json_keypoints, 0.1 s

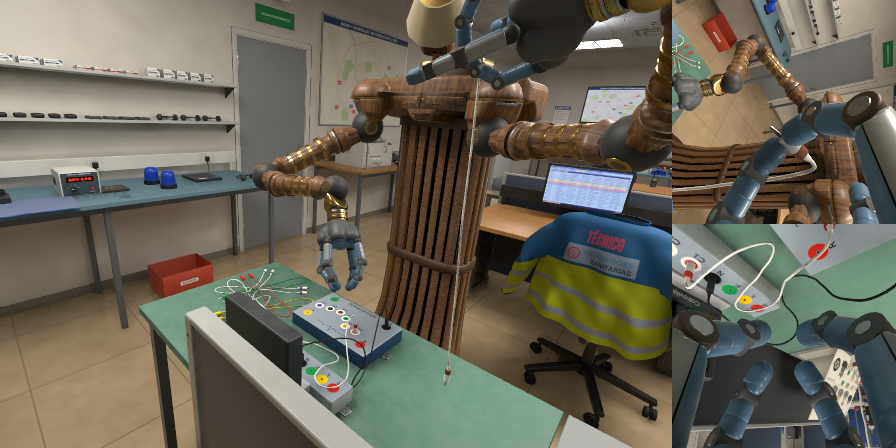R 572 104 216, 33 49 -81, -25 87 42, 38, tips 0 -29 179, 28 0 178, 0 28 179, -29 0 179. L 647 385 767, -21 -95 -21, 39 -28 88, 3, tips 0 11 162, 116 0 176, -2 -12 162, -116 0 177. Base. Camera 1219 665 661, -70 -65 -30, -69 72 5
{"right": {"points": [531.9, 45.9, 313.2, 579.1, 79.2, 204.1, 564.5, 129.4, 228.4], "thumb": [0.0, -29.0, 179.0], "index": [28.2, 0.0, 178.4], "middle": [-0.1, 28.2, 178.7], "ring": [-28.5, 0.0, 178.8]}, "left": {"points": [672.8, 499.9, 792.1, 651.9, 382.0, 777.3, 642.8, 388.6, 756.7], "thumb": [0.0, 10.9, 162.1], "index": [115.6, 0.0, 176.5], "middle": [-1.6, -12.2, 162.3], "ring": [-116.3, 0.4, 176.8]}, "base": [0.0, 0.0, 0.000]}

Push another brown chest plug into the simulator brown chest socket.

{"right": {"points": [510.0, 83.5, 312.6, 557.3, 116.5, 203.5, 542.7, 167.0, 227.7], "thumb": [0.0, -29.1, 178.7], "index": [28.6, 0.0, 178.6], "middle": [-0.1, 28.8, 178.6], "ring": [-29.1, 0.1, 178.8]}, "left": {"points": [672.8, 501.5, 791.6, 651.3, 384.1, 775.4, 643.5, 389.7, 757.8], "thumb": [0.0, -3.8, 149.8], "index": [115.7, 0.0, 176.4], "middle": [0.3, 10.7, 142.5], "ring": [-116.7, 0.4, 176.8]}}
